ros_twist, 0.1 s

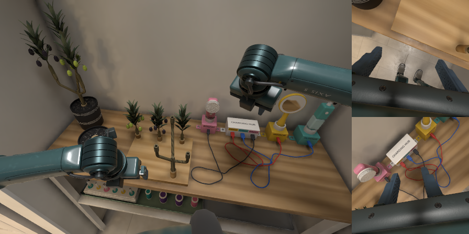R 547 -160 253, 46 -29 -84, -55 -84 -1, 42. L 355 197 99, 32 4 -95, 15 -99 0, 104. Base. Head 8 42. Camera 112 12 579, 73 11 -67, 14 -99 0

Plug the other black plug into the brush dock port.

right_twist: {linear: {x: 0.000, y: 0.000, z: 0.000}, angular: {x: 0.00, y: 0.00, z: 0.00}}
right_gripper: {position: 0.042}
left_twist: {linear: {x: 0.081, y: 0.092, z: -0.013}, angular: {x: 0.01, y: -0.12, z: 1.09}}
left_gripper: {position: 0.104}
cmd_vel: {linear: {x: 0.000, y: 0.000}, angular: {z: 0.00}}
head: {pan: 0.00, tilt: 0.00}
